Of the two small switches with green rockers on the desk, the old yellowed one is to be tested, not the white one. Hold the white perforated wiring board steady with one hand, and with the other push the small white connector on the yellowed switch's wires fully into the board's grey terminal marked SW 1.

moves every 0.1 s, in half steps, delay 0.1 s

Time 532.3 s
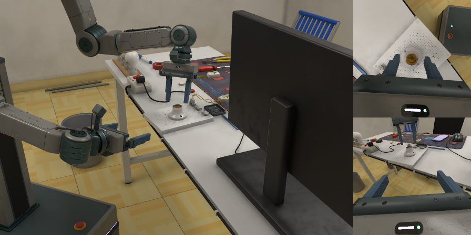C526 R468635509553525581584500445110e358600500 L499637563488595471408500538055e423597614

L498508500
L498518500
L498530500
L498536500
L498532498
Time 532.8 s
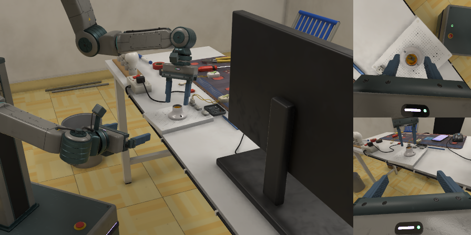C526 R468635509553525581584500445110e358600500 L499640563488595471408500538055e423597614

L498524500500500500460
L498512500500500500460
L498504500500500500460
hold
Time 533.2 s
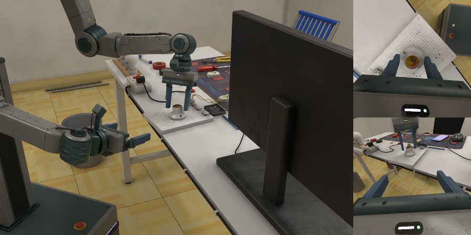C526 R468635509553525581584500445110e358600500 L499644563488595471408500538054e422597614

L498498500500500500460
L498498500500500500490
L498496500500500500490
L498488500500500500490
L498476502
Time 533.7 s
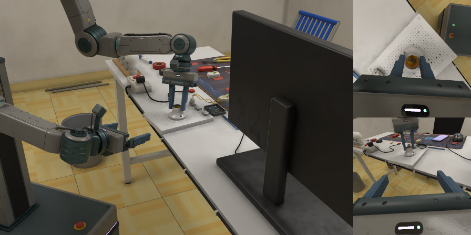C526 R468635509553525581584500445110e358600500 L499645563488595472408500538033e422597613

L501458506
L504446520500506498500
L508444555504522498500
L509450592506542495500
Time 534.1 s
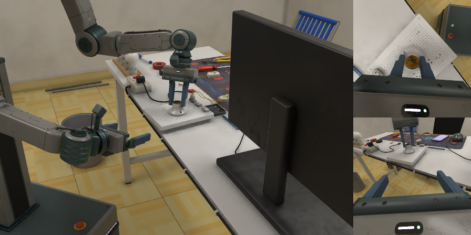C526 R468635509553524581584500445110e358600500 L500639565488595472408500540033e424596616

L503462616507558495500
L498474623507568495500
L494482620506574495500
L493488616504578496500
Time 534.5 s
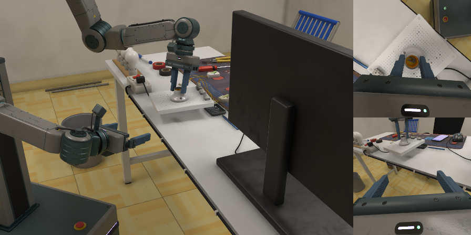C526 R468635509553525581584500445110e358600500 L501633582483596480425500566033e427595629

L495490613504578498500
L501494613502578498500
L509494612502578500500
L515496611502578500500
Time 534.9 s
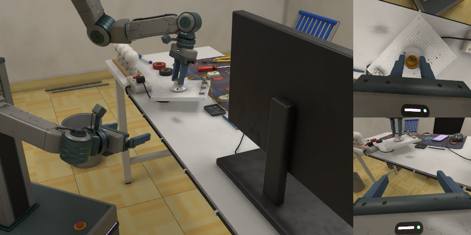C526 R468635509553525581584500445110e358600500 L500633600478597489459500591033e430592641

L521496610500578500500
L529498607500578500500
L534498605500578502500
L542500600500578502500
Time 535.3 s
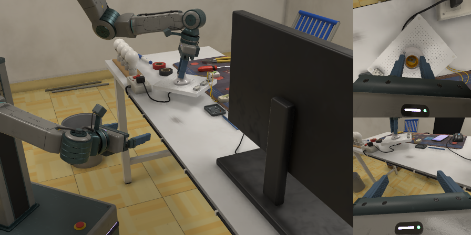C526 R468635509553525581584500445110e358600500 L504633617475597500501501600033e434588649

L549500595502578502500
L557500590502578502500
L564500585502578502500
L569500579502578502500
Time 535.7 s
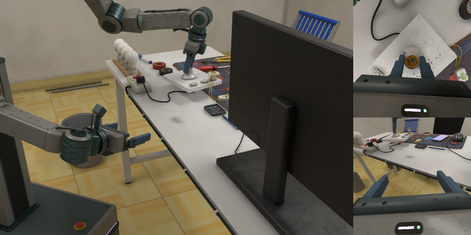C526 R468635509553525581584500445110e358600500 L512634633476596511543501591033e440584652

L577500572502578502500
L582500563502578502500
L589500552504578500500
L592500544504578500500
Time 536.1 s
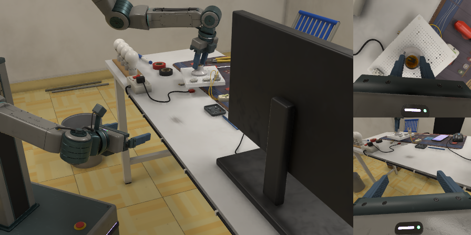C526 R468635509553525581584500445110e358600500 L525635644481596521576501565033e447580650

L596498533504578500500
L598498525502580500500
L598496515502580498500
L599496505502580498500
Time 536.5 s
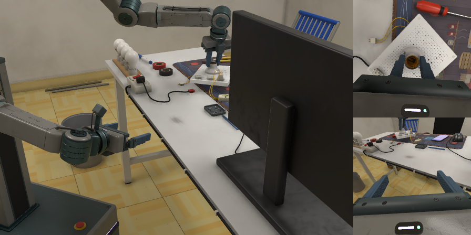C526 R468635509553525581584500445110e358600500 L540635650491595528596501527033e456575645

L598498497502578498500
L597498489502578498500
L594506479502578498500
L587512472500576498500
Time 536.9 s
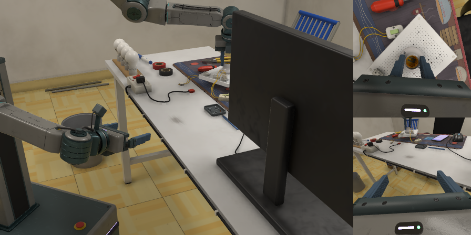C526 R468635509553525581584500445110e358600500 L556636650504595530599501484033e465569638

L567518474500558498500
L542516481500538498500
L521512488500520498500
hold
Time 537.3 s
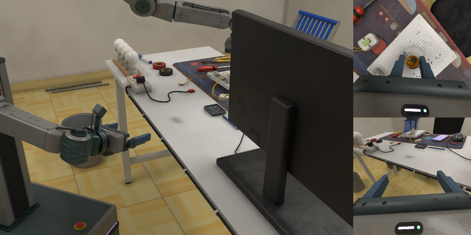C526 R468635509553525581584500445110e358600500 L567639647513595528589500455033e471563633

hold
L498494496
hold
hold
L496500498
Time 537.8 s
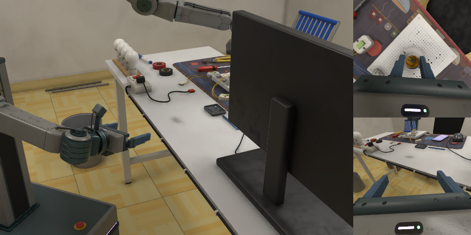C526 R468635509553525581584500445110e358600500 L567640647515595527588500453033e472563632

L496508498
L496512498
L496512498
L498508498
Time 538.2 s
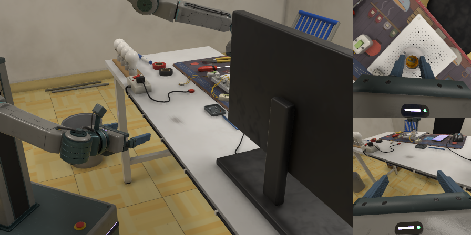C526 R468635509553525581584500445110e358600500 L567643646515595527588500453033e473562631

L496506500500500500523
hold
hold
hold
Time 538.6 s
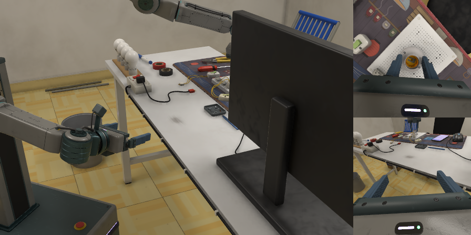C526 R468635509553525581584500445110e358600500 L567644647515595527588500453056e473561631

L498494498
L496482498
L492464497500500500503
L475438497
L455414495500500500518
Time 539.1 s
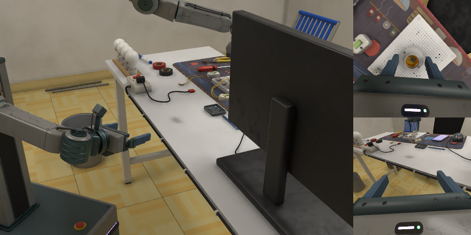C526 R468635509553525581584500445110e358600500 L567641646514595527588500453059e471564633

L433404492
L412404486500500500523
L404416485
L408430485500500502512
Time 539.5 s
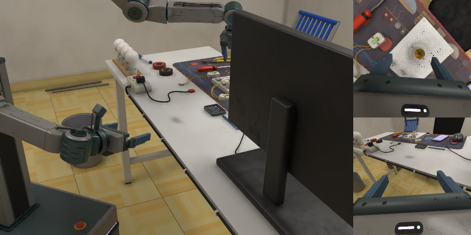C526 R468635509553525581584500445110e358600500 L557627645515595527588499453100e457575644

L424448489
L445466490
L467480494
hold
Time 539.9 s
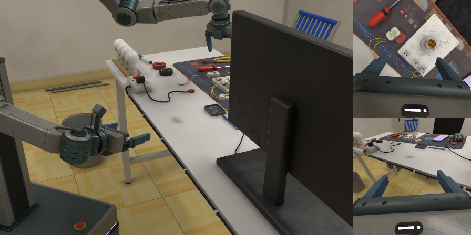C526 R468635509553525581584500445110e358600500 L546619643515595527588500453110e450578650

L492494499500500500500
hold
hold
hold
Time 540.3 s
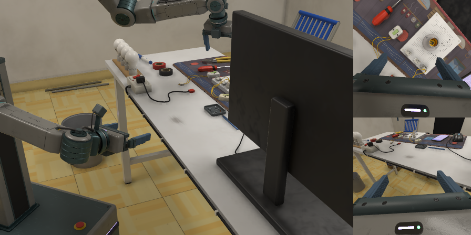C526 R468635509553525581584500445110e358600500 L545619643514595527588500453110e450578650

hold
hold
hold
hold
